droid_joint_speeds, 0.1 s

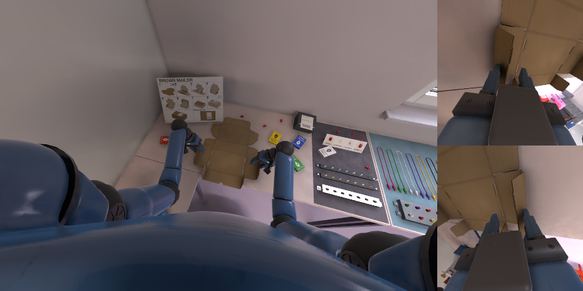R joints 1 4 96 21 -98 7, 470 -146 78, 3 35 -94, -9 -93 -35, 53. L joints 8 12 86 20 -102 -9, 502 198 79, -2 -35 -94, -9 -93 35, 43. Torso joints 712. Base. Camera 95 11 872, 50 8 -86, 17 -99 0

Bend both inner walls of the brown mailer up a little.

[0.09, -0.02, 0.03, -0.36, -0.07, -0.14, 0.55, 0.08, 0.03, -0.06, -0.39, 0.06, -0.17, 0.55, 0.000, 0.000, 0.000, 0.00]
